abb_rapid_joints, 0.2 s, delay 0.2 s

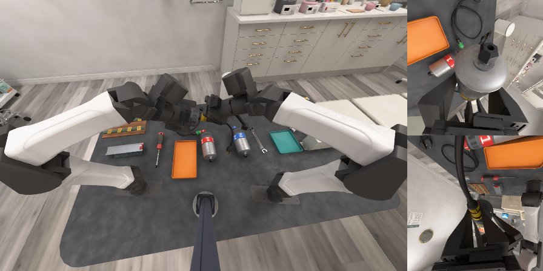R joints 51 -15 107 35 77 -36, 286 -1 231, 31 74 -59, -93 11 -36, 21. L joints 55 -23 108 56 106 -59, 290 121 239, 58 -33 -75, 74 -19 65, 65. Camera -87 3 635, 58 3 -81, 5 -100 0
T_ROB_R: MoveAbsJ [50.9,-14.7,107.4,34.6,76.9,-36.0], vmax, fine, tool0;
T_ROB_R: g_MoveTo 20.6;
T_ROB_L: MoveAbsJ [54.6,-23.3,108.1,56.4,106.1,-59.1], vmax, fine, tool0;
T_ROB_L: g_MoveTo 64.9;

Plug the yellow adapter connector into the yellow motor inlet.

T_ROB_R: MoveAbsJ [43.7,-6.9,97.1,45.7,61.8,-34.5], vmax, fine, tool0;
T_ROB_R: g_MoveTo 10.6;
T_ROB_L: MoveAbsJ [55.2,-26.6,113.1,50.4,108.2,-63.8], vmax, fine, tool0;
T_ROB_L: g_MoveTo 54.5;
